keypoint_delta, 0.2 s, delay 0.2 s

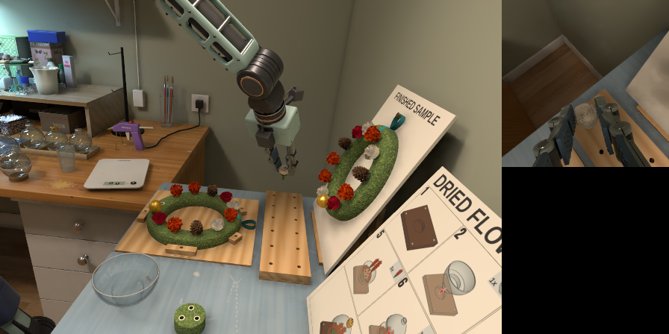R 104 317 758, 29 82 49, 87 0 -50, 28. Camera 410, 3 40 92, 100 -7 0

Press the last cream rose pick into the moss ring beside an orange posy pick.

R416488480502501497494502501
